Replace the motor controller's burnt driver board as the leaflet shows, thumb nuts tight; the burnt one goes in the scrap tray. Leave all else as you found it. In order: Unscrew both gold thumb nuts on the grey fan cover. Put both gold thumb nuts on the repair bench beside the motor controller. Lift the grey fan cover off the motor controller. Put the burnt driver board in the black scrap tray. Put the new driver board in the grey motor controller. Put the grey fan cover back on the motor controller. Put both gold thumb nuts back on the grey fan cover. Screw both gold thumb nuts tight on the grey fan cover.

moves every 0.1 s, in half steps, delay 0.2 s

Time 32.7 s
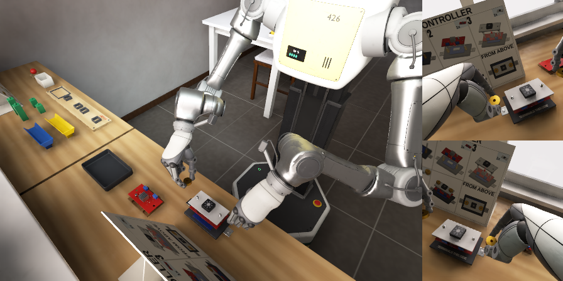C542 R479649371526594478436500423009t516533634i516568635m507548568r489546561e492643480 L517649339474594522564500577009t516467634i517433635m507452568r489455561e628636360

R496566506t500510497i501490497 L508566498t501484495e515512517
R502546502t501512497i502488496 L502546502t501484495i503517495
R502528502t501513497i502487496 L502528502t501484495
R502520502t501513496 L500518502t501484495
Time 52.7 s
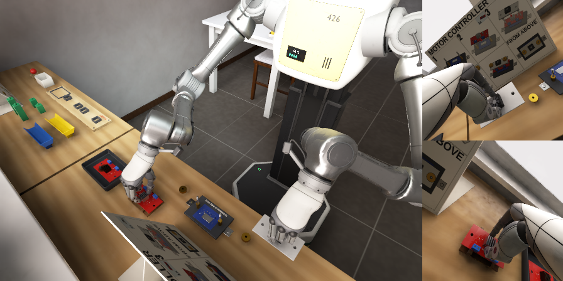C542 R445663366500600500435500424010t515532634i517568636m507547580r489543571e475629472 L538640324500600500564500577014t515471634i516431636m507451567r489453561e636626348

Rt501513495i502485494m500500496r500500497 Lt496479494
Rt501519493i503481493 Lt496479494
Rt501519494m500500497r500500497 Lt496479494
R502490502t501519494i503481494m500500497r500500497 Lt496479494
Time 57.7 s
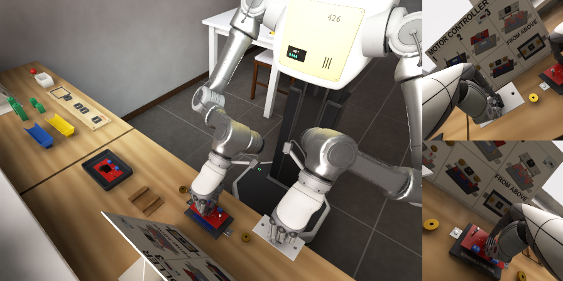C542 R496660352499600497435497424008t516533634i517565636m507549568r489547560e494636456 L539640324500600500564500577014t515471634i516431636m507451567r489453561e636626348

Rt500500499i500500499 Lt494479494
Rt500499500i500501500 Lt494479494
Rt499495500i499505500m500500501 Lt494479494
Rt499492500i500511499m500500502r500498505 Lt494478493
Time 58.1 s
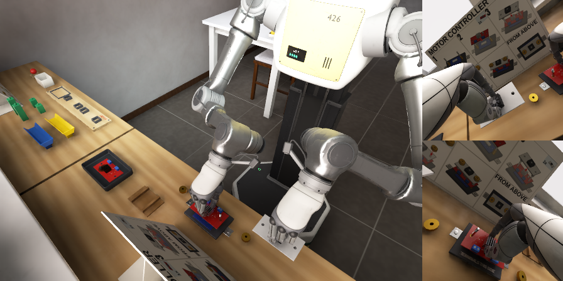C542 R496660352499600497435497424011t515531634i517568636m507549568r489547560e494636456 L539640324500600500564500577014t515471634i516431636m507451567r489453561e636626348

Rt499491500i500510499m500499507 Lt494478493
Rt499495500i500506500r500499506 Lt494478493
Rt500499501m499500507r500499506 Lt494479494
Rt500501500m499499506r500499505 Lt494479494
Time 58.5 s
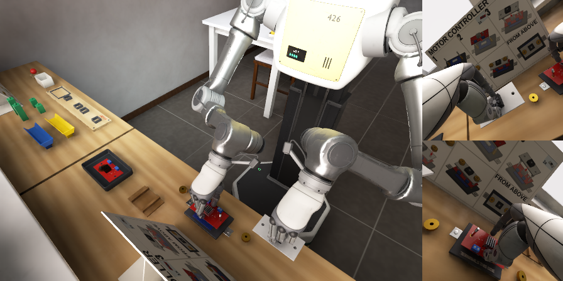C542 R496660352499600497435497424023t514523634i516577635m507548571r489545564e494636456 L539640324500600500564500577014t515471634i516431636m507451567r489453561e636626348

R500490504t500501500 Lt494479494
R500474504m500500502r500499502 Lt494478493
R496448506 L492498508t494478493
R492420508m500500501e481476479 L479498517t494478493
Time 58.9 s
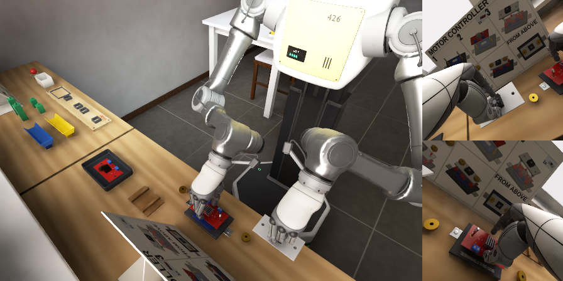C542 R496660352499600497435497424024t514523634i516579635m506547579r489544570e494636456 L539640324500600500564500577014t515471634i516431636m507451567r489453561e636626348

R473422527m500500501e470478496 L456498532t494479493
R449450555e460490532 L429500550t494479494
R428478578e455502562 L411498563t494479494
R420490586e454502577 L404498571498500500500t494479494
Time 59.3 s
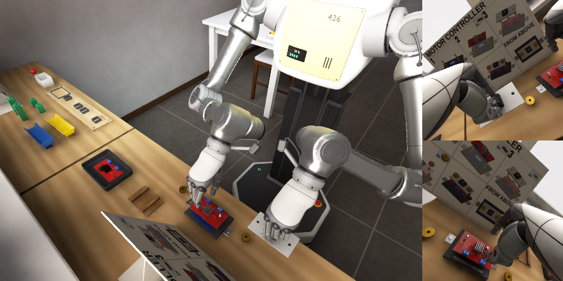C542 R494647354499600497435497424024t514523634i516579635m507547580r489543571e490633454 L534640327500600500564500577014t515471634i516431636m507451567r489453561e631627349

R422494586 L404498569t494478493
R424496584 L405500567t494478493
R424496582 L409500565t494478493e407492525
R426496580 L417500560t494478493e417488524
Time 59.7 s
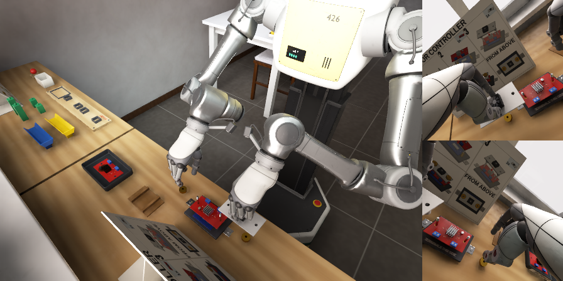C542 R478644370499600497435497424024t514523634i516579635m507547580r489543571e481633469 L515640340500600499564500577014t515472634i516431636m507451567r489453561e611628352

R437496567 L436506545498500502500t494479494
R456498548 L463518528t494479494
R477498527 L487522511t494479494
L500512502t494478493
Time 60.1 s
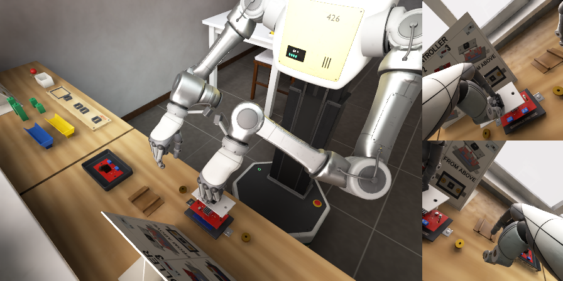C542 R463643386499600497435497424024t514523634i516579635m507547580r489543571e475632486 L498641352500600499564501577014t515471634i516431636m507451567r489453561e594626358

Lt494478493
R502498500 Lt494478493
Lt494478493
Lt493479494
